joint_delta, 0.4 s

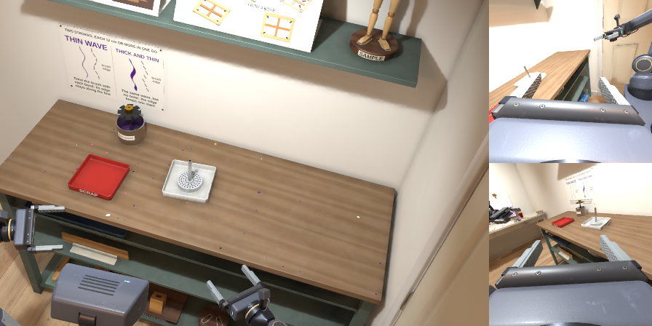R joints 30 -33 -21 129 65 77 75, 296 -277 191, 81 58 -7, 57 -81 -11, 110. L joints 42 7 17 94 62 97 55, 411 225 214, 18 -98 -7, -95 -16 -27, 110. Torso joints 273. Base. Camera -538 -231 1520, 70 -4 -72, 2 -100 8

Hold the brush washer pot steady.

R499502498503500499495500 L500501498503499500496500 T507
